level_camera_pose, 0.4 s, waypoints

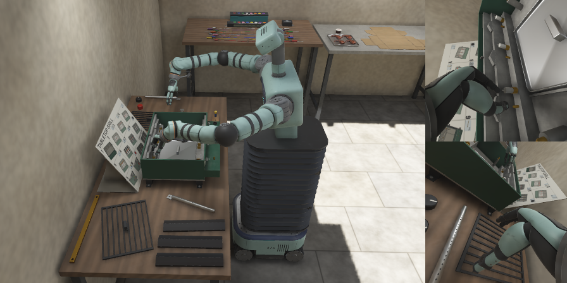R -221 1044 1830, 0 100 0, -36 0 -93, 81, tips 13 -10 103, 18 89 104, 4 89 106. L -266 1048 1343, -38 90 -20, 54 4 -84, 12, tips 12 -22 104, 13 -57 106, 6 -37 62. Base. Camera 1176, 1 59 81, 100 -1 0
R445761708500600500464500407081t500500500i500500500m500500500 L434762586462590480554504416012t500500500i500500500m500500500 B500500500

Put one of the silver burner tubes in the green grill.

R447765707500600500445500416058t500517501i500485501m500487500 L434756584463591480554504416012t500499500
